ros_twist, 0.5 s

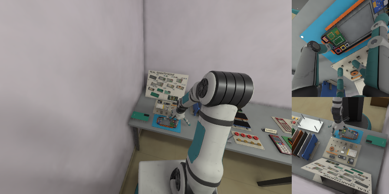R 515 -102 37, 17 -5 -98, 95 -27 17, 72, tips 0 -45 147, 111 -36 131, 26 35 146, -26 35 147, -112 -36 130. Base. Camera 24 184 780, 73 -2 -69, -3 -100 0

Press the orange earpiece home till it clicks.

twist: {linear: {x: -0.004, y: 0.001, z: -0.050}, angular: {x: 0.00, y: 0.00, z: 0.00}}
gripper: {position: 0.072}
thumb: {thumb_x: 0.000, thumb_y: 0.000, thumb_z: 0.000}
index: {index_x: 0.000, index_y: 0.000, index_z: 0.000}
middle: {middle_x: 0.000, middle_y: 0.000, middle_z: 0.000}
ring: {ring_x: 0.000, ring_y: 0.000, ring_z: 0.000}
little: {little_x: 0.000, little_y: 0.000, little_z: 0.000}
cmd_vel: {linear: {x: -0.001, y: 0.000}, angular: {z: 0.000}}
